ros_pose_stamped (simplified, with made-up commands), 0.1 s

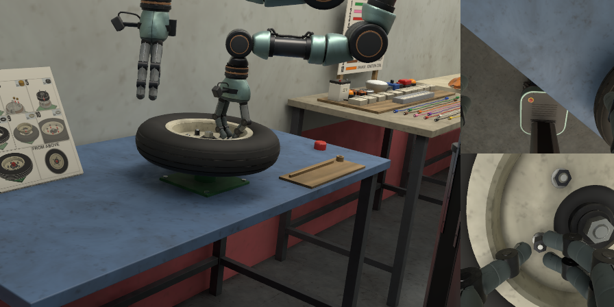R 460 -251 147, 0 0 -100, 80 -60 0, 10, tips 0 -14 146, 12 14 147, -12 13 146. L 637 90 314, 0 0 -100, 0 -100 0, 126, tips 0 75 145, 12 -74 147, -12 -74 147. Base. Camera 506 1303 528, -3 -96 -27, -100 1 9
right_pose: {position: {x: 0.4605, y: -0.2507, z: 0.1470}, orientation: {x: -0.894, y: -0.448, z: 0.000, w: 0.001}}
right_gripper: {position: 0.0104}
right_thumb: {thumb_x: 0.0000, thumb_y: -0.0144, thumb_z: 0.1457}
right_index: {index_x: 0.0115, index_y: 0.0135, index_z: 0.1468}
right_middle: {middle_x: -0.0115, middle_y: 0.0127, middle_z: 0.1463}
left_pose: {position: {x: 0.6374, y: 0.0904, z: 0.3144}, orientation: {x: -1.000, y: 0.000, z: 0.001, w: 0.001}}
left_gripper: {position: 0.1261}
left_thumb: {thumb_x: 0.0000, thumb_y: 0.0751, thumb_z: 0.1454}
left_index: {index_x: 0.0115, index_y: -0.0741, index_z: 0.1465}
left_middle: {middle_x: -0.0115, middle_y: -0.0741, middle_z: 0.1465}
base: {forward: 0.0000, left: 0.0000, turn_left: 0.000}

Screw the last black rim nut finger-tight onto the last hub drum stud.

right_pose: {position: {x: 0.4603, y: -0.2525, z: 0.1471}, orientation: {x: -0.753, y: -0.658, z: 0.001, w: 0.001}}
right_thumb: {thumb_x: 0.0000, thumb_y: -0.0141, thumb_z: 0.1454}
right_index: {index_x: 0.0115, index_y: 0.0134, index_z: 0.1469}
right_middle: {middle_x: -0.0115, middle_y: 0.0136, middle_z: 0.1463}
left_pose: {position: {x: 0.6374, y: 0.0904, z: 0.3145}, orientation: {x: -1.000, y: -0.001, z: 0.001, w: 0.000}}
base: {forward: 0.0000, left: 0.0001, turn_left: 0.000}
